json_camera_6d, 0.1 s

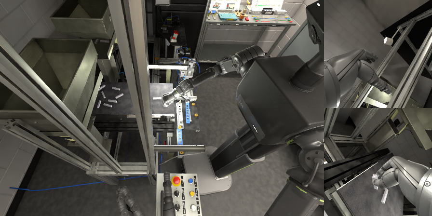R 29 -19 1001, -18 47 86, -93 20 -30, 1, tips 12 30 104, 13 49 106, 6 38 53, -8 36 47, -18 35 43. L -30 155 300, -31 -86 41, 82 -2 56, 81, tips 13 10 103, 18 -89 104, 3 -89 105, -11 -90 102, -24 -88 86. Base. Camera 1793, 2 -56 -83
{"right": {"position": [0.029, -0.019, 1.001], "rotation": [0.312, 0.861, -0.403, -0.933, 0.198, -0.299], "gripper": 0.001, "thumb": [0.012, 0.030, 0.104], "index": [0.013, 0.049, 0.106], "middle": [0.006, 0.038, 0.053], "ring": [-0.008, 0.036, 0.047], "little": [-0.018, 0.035, 0.043]}, "left": {"position": [-0.030, 0.155, 0.300], "rotation": [0.476, -0.509, -0.717, 0.825, -0.025, 0.565], "gripper": 0.081, "thumb": [0.013, 0.010, 0.103], "index": [0.018, -0.089, 0.104], "middle": [0.003, -0.089, 0.105], "ring": [-0.011, -0.090, 0.102], "little": [-0.024, -0.088, 0.086]}, "base": [0.000, 0.000, 0.000]}

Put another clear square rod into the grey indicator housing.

{"right": {"position": [0.054, -0.021, 0.998], "rotation": [0.260, 0.759, -0.597, -0.959, 0.128, -0.254], "gripper": 0.000, "thumb": [0.014, 0.041, 0.100], "index": [0.015, 0.038, 0.102], "middle": [0.006, 0.038, 0.053], "ring": [-0.008, 0.036, 0.047], "little": [-0.018, 0.035, 0.043]}, "left": {"position": [-0.030, 0.155, 0.300], "rotation": [0.477, -0.509, -0.717, 0.824, -0.025, 0.566], "gripper": 0.081, "thumb": [0.013, 0.010, 0.103], "index": [0.018, -0.089, 0.104], "middle": [0.003, -0.089, 0.105], "ring": [-0.011, -0.090, 0.102], "little": [-0.024, -0.088, 0.086]}, "base": [0.000, 0.000, 0.000]}
